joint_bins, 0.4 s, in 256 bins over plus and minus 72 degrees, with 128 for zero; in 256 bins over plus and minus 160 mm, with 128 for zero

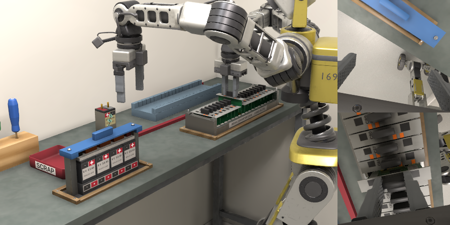R joints 103 61 -107 138 -90 85 4, 295 -216 107, -1 -6 -100, -95 31 -1, 31. L joints -26 124 30 94 120 -88 20, 418 381 265, 0 0 -100, 0 -100 0, 110. Torso joints 422. Base. Camera -183 1695 687, 33 -89 -32, -94 -35 -1

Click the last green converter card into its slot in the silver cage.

121 127 123 127 118 123 130 1 128 128 128 128 128 128 128 255 128 128 128 128
